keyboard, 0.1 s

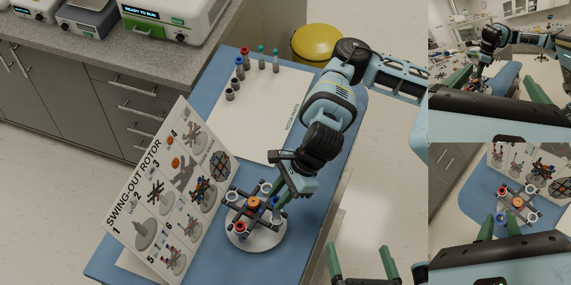R 18 1186 679, -52 84 -19, -35 -1 94, 27. L 172 1070 482, -10 7 99, 92 37 7, 110. Base. Camera 2296, -9 81 58, 99 11 0

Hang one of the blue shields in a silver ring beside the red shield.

R> f2 x8
